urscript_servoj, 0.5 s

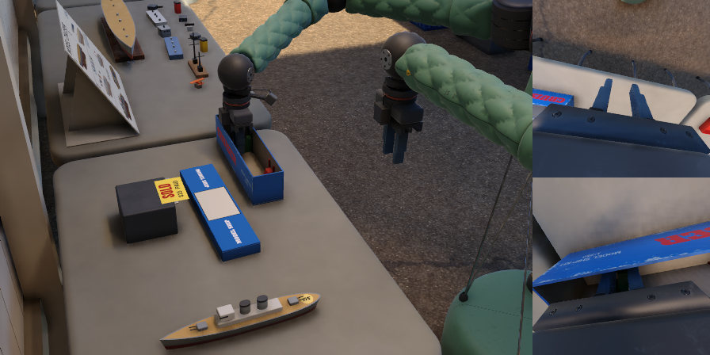R joints 79 73 -88 104 85 -83 43, 709 -530 18, 0 0 -100, 20 98 0, 19. L joints 96 21 -89 117 96 -91 84, 581 -99 182, 0 1 -100, 20 98 1, 32. Torso joints 523. Camera 1358 710 836, -43 -72 -55, -86 51 0
servoj([1.3854, 1.2817, -1.5326, 1.8183, 1.4799, -1.4422, 0.7431]) # right
rq_move(211) # right
servoj([1.6760, 0.3709, -1.5495, 2.0393, 1.6801, -1.5829, 1.4644]) # left
rq_move(181) # left
set_torso([0.523])

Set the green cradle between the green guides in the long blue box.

servoj([1.3845, 1.2816, -1.5330, 1.8168, 1.4809, -1.4413, 0.7416]) # right
rq_move(181) # right
servoj([1.6759, 0.3704, -1.5496, 2.0380, 1.6804, -1.5831, 1.4637]) # left
